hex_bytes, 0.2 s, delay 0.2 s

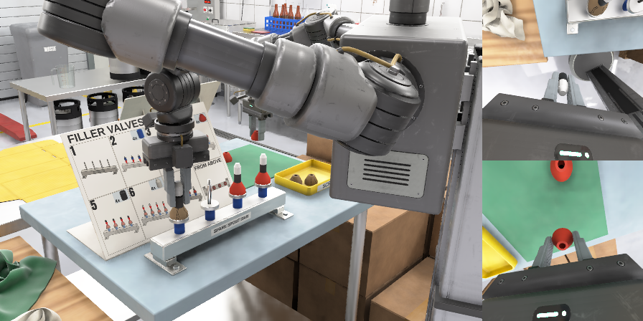R 54 538 1616, 0 100 0, -56 0 83, 38. L -117 403 839, 0 100 0, 90 0 44, 17. Base. Camera 615, 0 36 93, 100 0 0

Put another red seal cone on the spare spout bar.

922617735800800800C48800800800800800800ECD800800800
